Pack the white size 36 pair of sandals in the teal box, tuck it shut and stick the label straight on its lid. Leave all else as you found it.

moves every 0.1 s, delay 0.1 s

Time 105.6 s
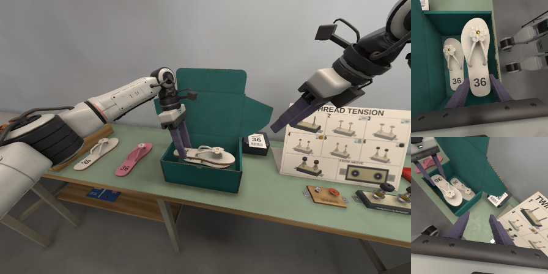C535 R554551333479588542589500545060e613539268 L479593346521596481484484403059e421541299 E504534

L500540500
L500536500
L500532500
L500525500
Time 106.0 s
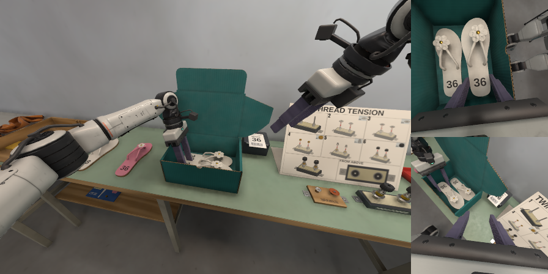C535 R554551333479588542589500545060e613539268 L479607346521596481484484403059e420548298 E504534

L500517500500500500511
L500508500
hold
hold
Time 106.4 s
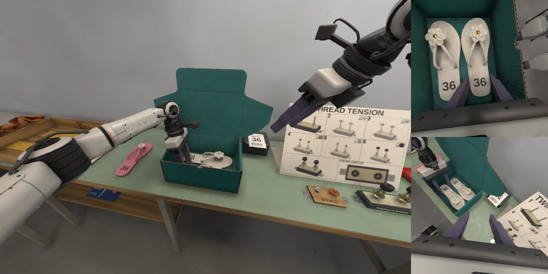C535 R553551333479588542589500545060e613539268 L479614346521596481484484403067e420551298 E504534

hold
hold
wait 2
L500486500
L500471500
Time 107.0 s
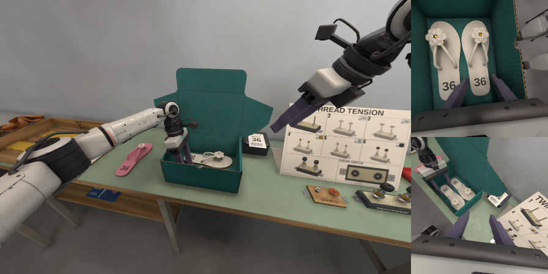C535 R553551333479588542589500545060e613539268 L479613346521596481484484403070e420550298 E504534

L500457500
L500450500
L499446500
L496447502500499500500
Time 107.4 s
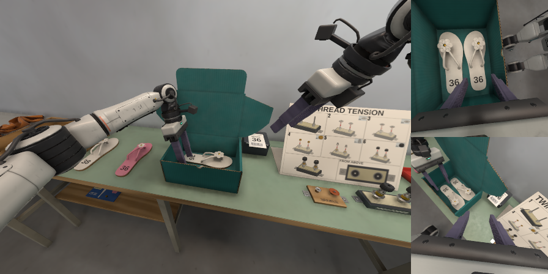C535 R553551333479588542589500545060e613539268 L479594346521596481484484403070e421540299 E504534

L483454508502493500500
L470463515505486500490
L459473521506480498500
L456479524507477497500
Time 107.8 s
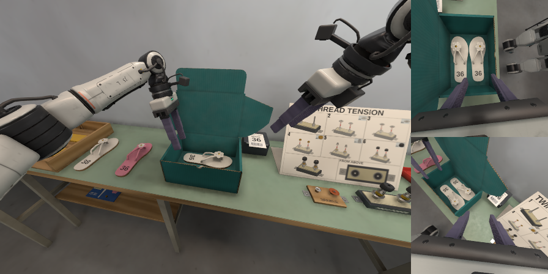C535 R553551333479588542589500545060e613539268 L470575351524597490499490401070e413532296 E504534

L455481526507476496500
R501501502 L457480528507476495500
R503503513 L461480531507477494500
R505505527 L467481534506478494500
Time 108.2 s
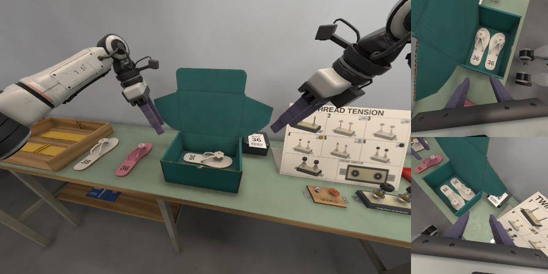C535 R554552334479588542589500545060e613539269 L451566362531595510534498406060e402530291 E504534

R507508538 L476483534505481494500
R508509544 L486485533504484495500
R508507540 L493488528504487496500
R507505533 L498491523503490496500
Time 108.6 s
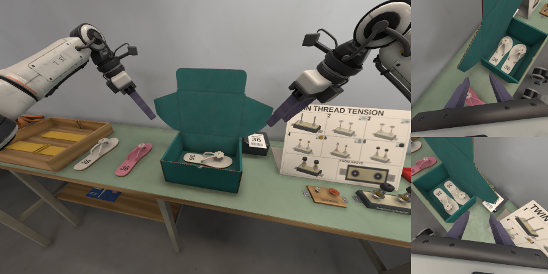C535 R557555351479589541589500545060e607539274 L441559377535591525558500419060e405527292 E504534

R505503524 L500493516502493497500
R503502516 L501496511502496498500
R502502508
L500500501501499500500
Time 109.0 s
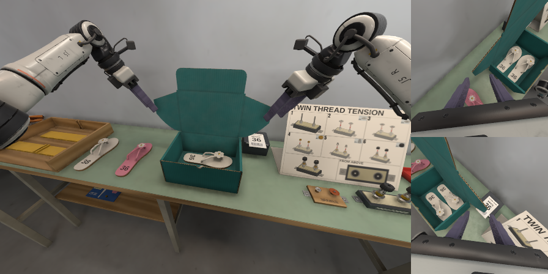C535 R559556359479589541589500545060e603538277 L441557383536588530565499424060e408525293 E504534

L500500500
hold
R499500502 L502500501
R493500510 L510500506
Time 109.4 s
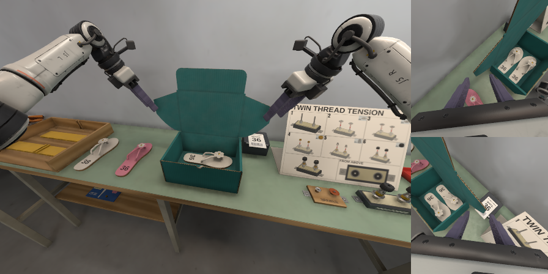C535 R559557360479588542589500545060e603538277 L441557383536588531566500425060e408526293 E504534

R487499518 L518500512
R487500519 L519501513
R490500513 L515500509
R493499500 L507499498
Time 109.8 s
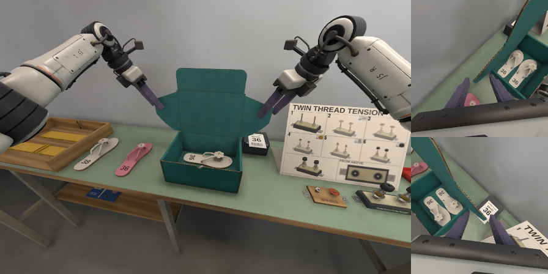C535 R554557367479588542589500545060e596536281 L448557387536588531565500424060e419523296 E504534

R495500488500501500500 L500499487500499500500
R496500483500505500500 L496500483500495500500
R496500484500509500500 L497500484500491500500
R497500488500514500500 L499500487499486500500
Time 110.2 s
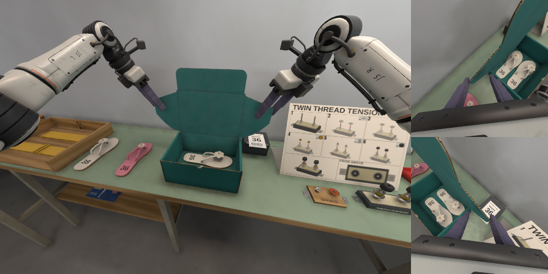C535 R552556362481588543591500541060e599537280 L448556383533588533569501428060e406527293 E504534

R496500492500518501500 L501500490499482499500
R494500493499518501500 L503500492499482499500
R493499494498516500500 L505500492499484500500
R492499495498514500500 L506499493498486500500
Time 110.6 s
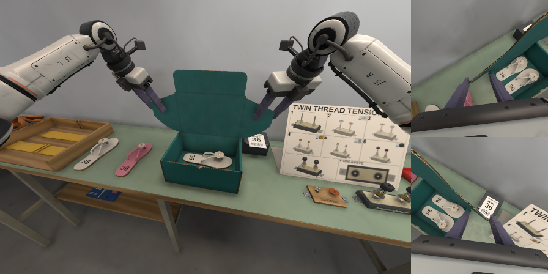C535 R551557359491588546598500519061e599537280 L448557379525588539584500446060e401528290 E504534

R491499496498511500500 L507500493497489500500
R491500496498508501500 L507500493497492500500
R492500496498505501500e494493503 L506500494498495500500
R494500498499502501500e499494500 L505500496499498500500
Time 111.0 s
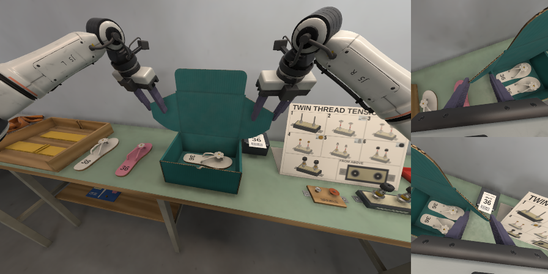C535 R549557357501590544600499499061e594534283 L449557376515590541593501464061e401526290 E504534

hold
hold
hold
R495501498499502500500 L504501497498499499500
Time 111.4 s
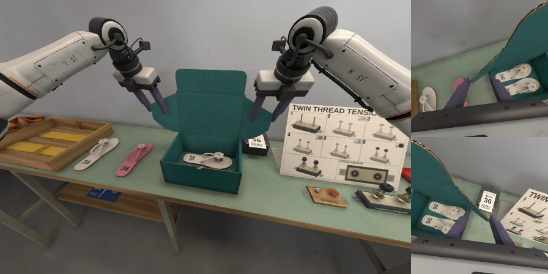C535 R548557356502590543600500497061e594534283 L450557375514590541594501465060e401526290 E504534

R493501495498505500500e496493501 L505501494498496500500
R490500493497509501500e494487501 L507501491497492500500
R487500491496511502500e488484504 L509501488495489500500
R481501488494508502500e486481504 L514501482493492501500
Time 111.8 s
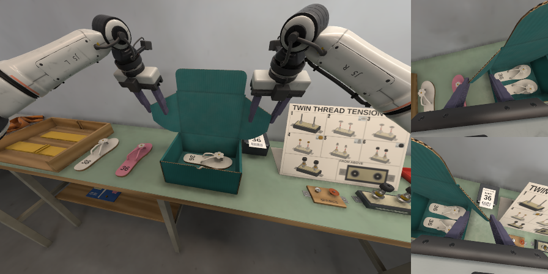C535 R545557353507592539599500484061e591529283 L452557371509592538597500477060e403524291 E504534

R475501486492504502500e484478503 L519501478492496501500
R471501488491501502500e481479503 L523501478491499501500
R471501490492500502500e479479503 L524501480491500501500
R475501494493500502500e480482502 L522501484492501501500
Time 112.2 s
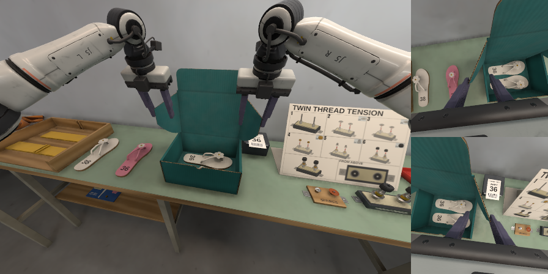C535 R535557348506596528598500480060e586522284 L459557363505596529598500481060e407523292 E504534

R481500497494500501500 L518501489494501501500
R489500499497499501500 L511501494
hold
hold
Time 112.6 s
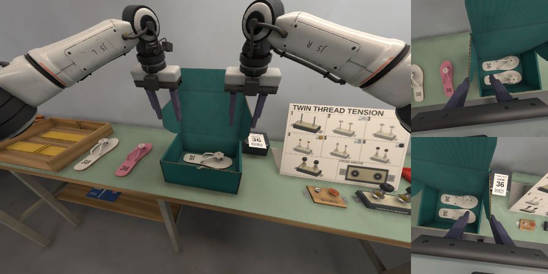C535 R528557347505597522598500481060e578517286 L465557359504597523598500481060e413521294 E504534

R500500500500500500460 L500500500499500499460
R500500500500500500460 L500500501499500500460
R499500500500500500460 L501500500500500500460
R500500500500500500460 L501500500501500500460
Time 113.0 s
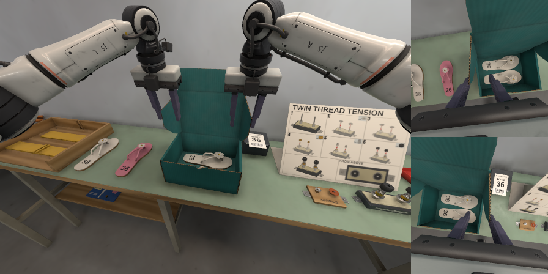C535 R528557347505597522598500481033e578517286 L465557359504597522598500481035e414521294 E504534

R500500500500500500467 L500500500500500500466
hold
hold
hold
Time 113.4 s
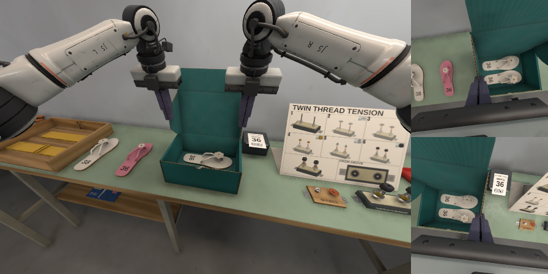C535 R528557347505597522598500480002e578517285 L465557359504597522598501481002e414521294 E504534

L501500500
L501500500500501499500
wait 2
R497504496505499499500 L500504496505501498500
R496509491510499498500 L499509491510501498500
R496513486514499497500 L498513486514501497500
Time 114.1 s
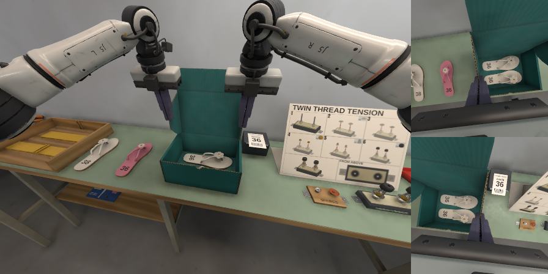C535 R528559345506596527598500479002e582518284 L464559358505596527598501481002e407523292 E504534

R496516484516499497500 L498516484516501496500
R496519484518498496500 L498519484517501496500
R496521485518499496500 L498520485518501496500
R496523487518499496500 L498522486518501496500
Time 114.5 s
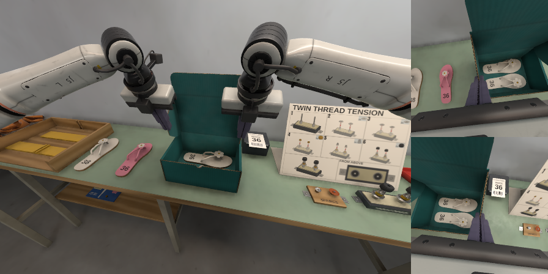C535 R527565340510588547598500479002e589520282 L463565352509588548598500481002e394529287 E504534

R497523488517499496500 L498523488517501497500
R497524489516499496500 L499524490516501497500
R497524491515499496500 L499524491515501497500
R497522494514499496500 L499522493514501497500
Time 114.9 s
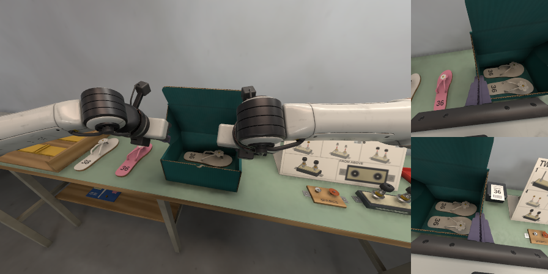C535 R526576334515568572598500479002e590526283 L462576347514568572598500481002e380541276 E504534

R498518495512499497500 L500519495512501498500e491516489
R498514496509499498500e490504505 L501515496508501499500e494510493
R499510498506499498500e491497503 L501511497506501499500
R499505499
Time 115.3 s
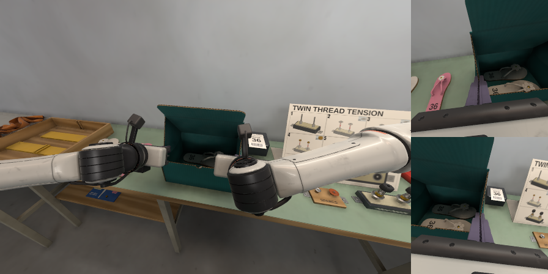C535 R525583333517554582598501480002e586529286 L462583345516553583598499482002e377547273 E504534

hold
hold
L501500500500501500522
hold
hold
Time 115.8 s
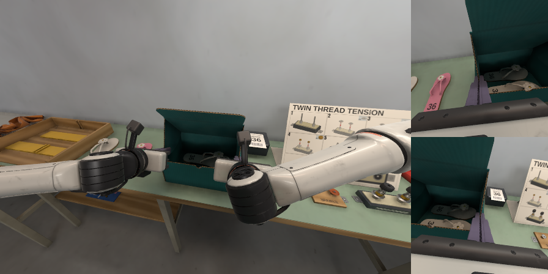C535 R525583332517553583598500480002e586528286 L462584345516552584598499482002e377548273 E504534

hold
L499501501500501501500
hold
L498497497499500500500
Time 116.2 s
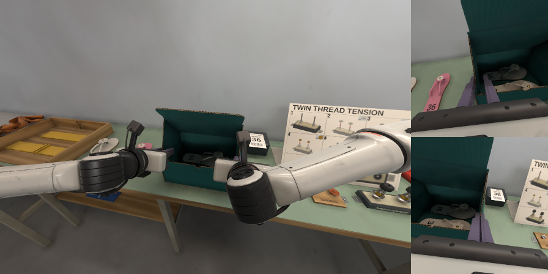C535 R525583332517553583598500480002e586528286 L462584345517552584598500480024e377548273 E504534

L496492488497500500500
L495488480495500501500
L495486476494500502500
L488484482493502503500
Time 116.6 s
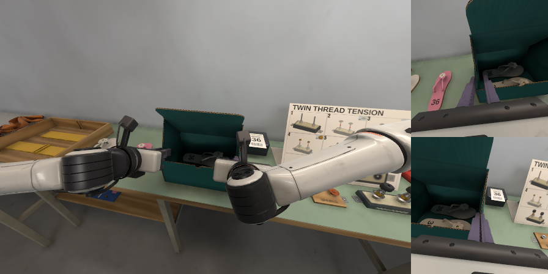C535 R525583332517553583598500480002e586528286 L461580338517557581598499480024e376545271 E504534

L476481497492505505500
L468476510490509507483
L467469515489511507500
L476461518489513507500
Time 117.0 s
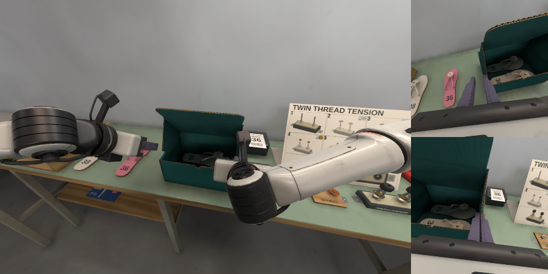C535 R525583332517553583598500480002e586528286 L448568339519570569595505469010e369537261 E504534

L491456520490515508500e512477516
L502453522490517508500
R500500500501500500500 L506453522490517507500
L511455521490517506500
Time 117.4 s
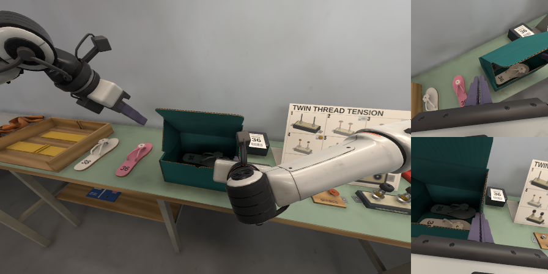C535 R525584332517553583598500480002e585528286 L447549348526582551583508445004e377527271 E504534

L517455519490517505500
L529465511492515504500
L543481499495511503500
L552494492497509502500
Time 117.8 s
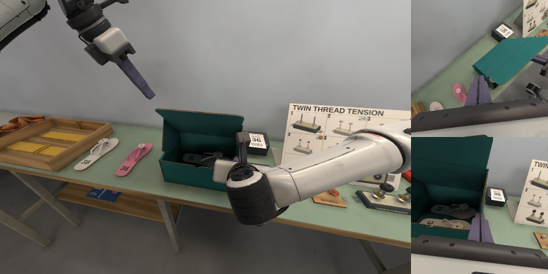C535 R525584332517553583598500480002e585528286 L460534352530589534568504427004e396516284 E504534

L555500489497508501500
L555501488496508501500
L555501487496508501500
L551504485497506501500
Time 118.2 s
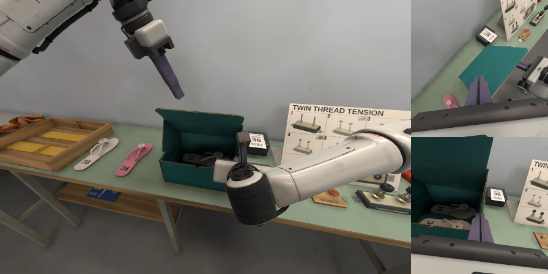C535 R525584332517553583598500480002e585528286 L484534347532592524558501419004e412512291 E504534

L545507482499504500500
L535510482
L524511483
L513513484500500499500
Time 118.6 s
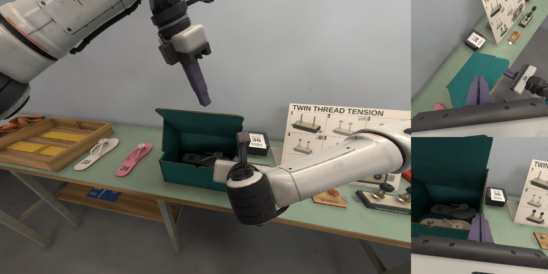C535 R525584332517553583598500480002e585528286 L500538339532592522556501417004e420512293 E504534

L503515484501500497500e483506498
L498518485502500496500e476510497
L496521485502500496500
R499499501 L497525486502500496500
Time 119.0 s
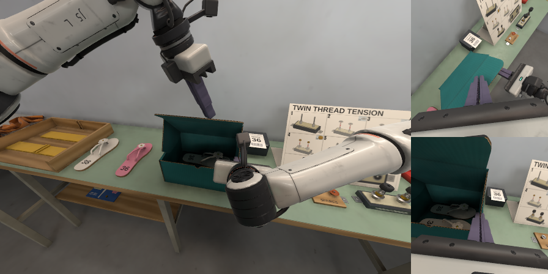C535 R525584332517552584598500480002e585529286 L500545332537589526556501417004e411516292 E504534

L497528487502500496500
L498530490501501496500
L499531495501501497500
L500532500501501497500
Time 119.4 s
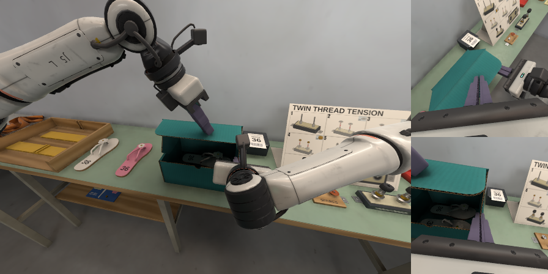C535 R525584332517551584598500481002e585529286 L500556329543585530556501417004e402524290 E504534

L500532504501500497500
L501528509501500496500
L501523513501500497500
L497514508
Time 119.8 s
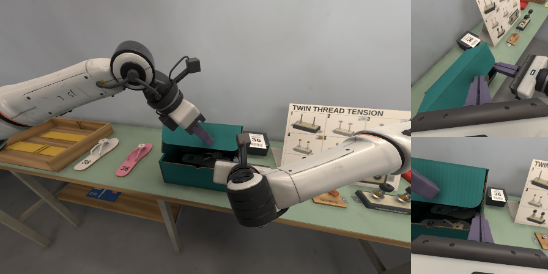C535 R525584332516553583598500481002e586529286 L501566332549581532555500417004e398532290 E504534

L490500498498500502500
R500499499501500499522 L485488493497500504500
R500499499501500500500 L484481494497499505500
L488483497498499504500
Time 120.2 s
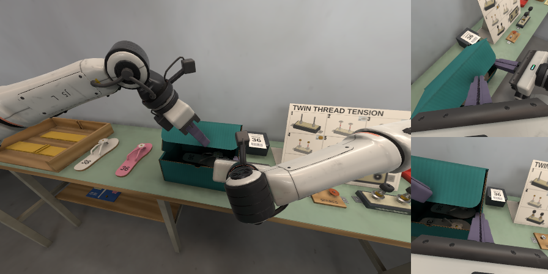C535 R525584333517553583598499480002e585528286 L496562330545584530555499417004e397529288 E504534

L494491500
R499499495500500501500
R497494488497500501500e497485498
R496489480495500501500e495478497
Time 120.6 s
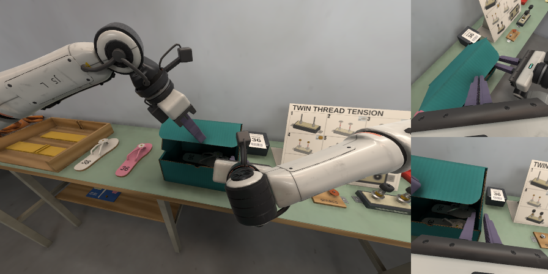C535 R524582330517554582598500480024e585526286 L494560330544585529556500417004e397528288 E504534

R495486475494500501500e493472495
R505485479494500501500e506473489
R523485488495499500500e529482480
R538486499495498500500e549492471 L499501500500497500500
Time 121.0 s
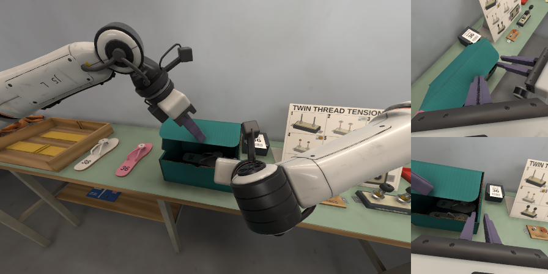C535 R528576322515561578598499481024e589515281 L494559330544585529556500417004e397528288 E504534

R544484508494498500500 L498501501500493501500
R539486519491496500500 L497502501500488501500
R528490533487492499500e535511473 L496503500500484501500
R519492544484489499500 L495503500501482500500
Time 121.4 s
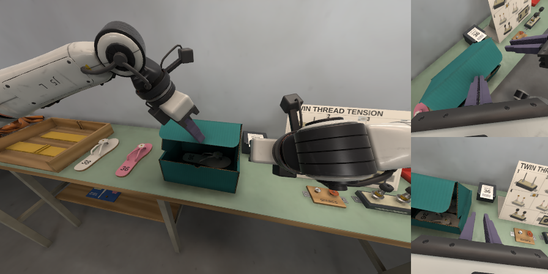C535 R544570330510571570599497488024e610517266 L493560330538585537569501428004e398526288 E504534

R514494547482488499500 L495503501501481500500
R510494546483487500500 L495503500501482500500
R505496545484487500500 L496502500502483499500
R496498544486488500500 L496502500502483499500e507490501
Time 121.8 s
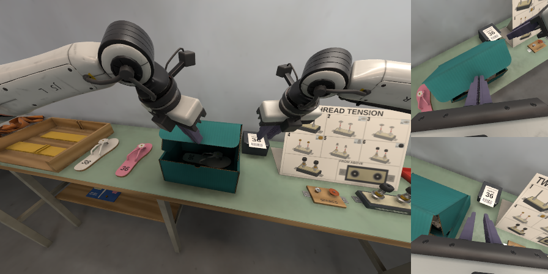C535 R548568347500585552600496505024e609519267 L491561330528584547584502446004e399523289 E504534

R482501543490491500500 L495502500502482498500
R469504538495495500500 L495502500502483498500
R457508531497497500500 L496502500503486498500
R451510525499498500500 L497501500503488499500
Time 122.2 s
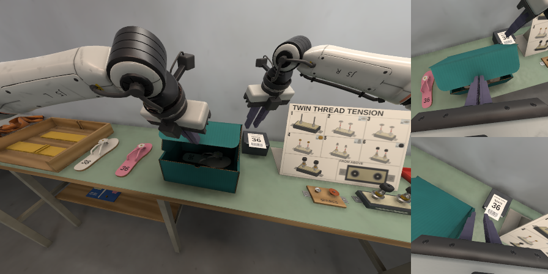C535 R537568366494592538598500518024e587519283 L489561330516581557596501472004e404519290 E504534

R449511522499498500500 L498501500501492499500
R450511520 L499501500501495499500
R452511517500499499500
R457511512500499499500
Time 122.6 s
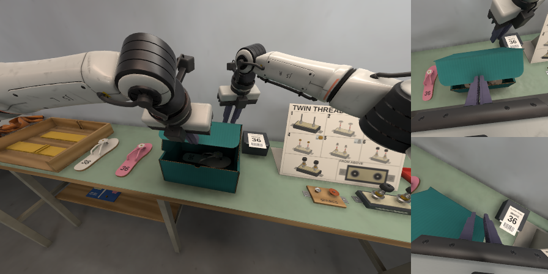C535 R517573375492593536598500520024e564522290 L489562330512579560598500481004e406518290 E504534

R464513503
R472512496
R483509495
R490506496
